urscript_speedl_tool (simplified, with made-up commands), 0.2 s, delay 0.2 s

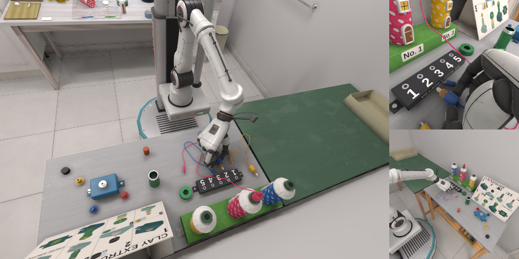R 195 690 320, 27 91 -32, -76 0 -65, 8, tips 24 44 154, 25 86 156, 9 61 93, -14 58 84, -30 58 76. Base. Camera 698, 11 81 57, 99 -13 0

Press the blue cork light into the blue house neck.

speedl(in_tool([0.078, 0.003, -0.108, -0.05, -0.34, -0.63]), a=5)
rq_move(255)
set_thumb([0.001, 0.005, 0.000])
set_index([0.004, -0.005, 0.001])
set_middle([0.000, 0.006, -0.005])
set_ring([0.000, 0.006, 0.002])
set_little([0.000, 0.000, 0.000])
set_base([0.000, 0.000, 0.00])
